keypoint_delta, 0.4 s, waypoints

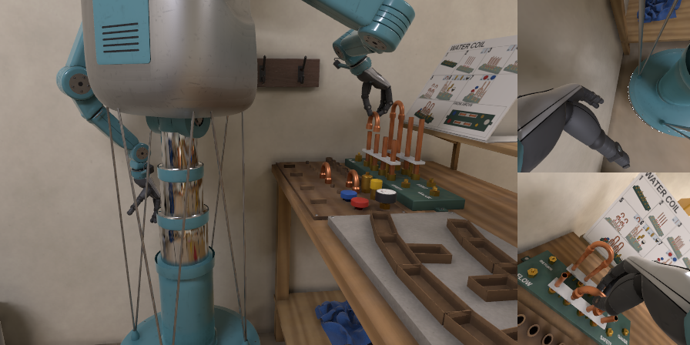R 362 98 1145, 0 100 0, 99 0 11, 11, tips 16 35 124, 21 60 125, 4 61 125. L -395 456 1167, -27 85 -44, -44 -52 -73, 96, tips 15 12 123, 21 -106 124, 4 -106 125. Base. Camera 1078, 0 25 97, 100 0 0

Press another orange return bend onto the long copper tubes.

R576452455511501504490501501t501509497i500494498m500498499 L499499500501501499501501500 B499500500
